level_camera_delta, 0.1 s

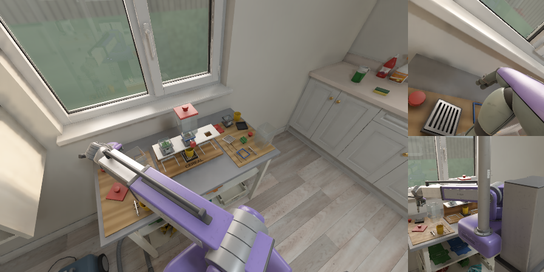R -500 734 571, -8 100 6, -10 -7 99, 93, tips 15 -9 122, 23 102 119, 6 104 123, -9 32 78, -18 32 70. Base. Camera 874, 0 71 71, 100 0 0

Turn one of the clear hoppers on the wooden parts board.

R534456499497522501500t500499500i500501499m500501500r500500498l500500501 B500500500
